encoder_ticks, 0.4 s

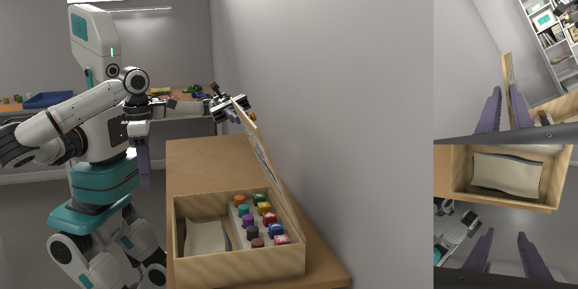R joints 125 57 -94 104 -64 109 21, 393 -285 247, 0 0 -100, 49 -87 0, 46. L joints 77 48 -65 112 -114 16 0, 564 3 344, 56 -83 3, -77 -53 -35, 17. Torso joints 267. Base. Camera 915 -1036 642, -37 87 -33, 93 37 -5
3474,2697,975,3232,1315,3293,2292,46,2921,2596,1308,3326,749,2235,2052,17,267,0,0,2048

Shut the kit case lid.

3474,2697,975,3232,1315,3293,2292,46,2874,2591,1333,3386,638,2258,2049,17,267,0,0,2048
